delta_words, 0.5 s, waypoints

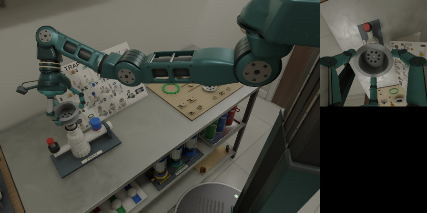R -345 532 567, 0 100 0, 9 0 100, 94, tips 0 -57 153, 48 28 152, -47 27 152. Base. Camera 783, -1 68 73, 100 2 0

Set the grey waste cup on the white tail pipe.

R right 1 down 9 near 2 tipaway 0 close 15t500504500i492495499m507495499 B500500500
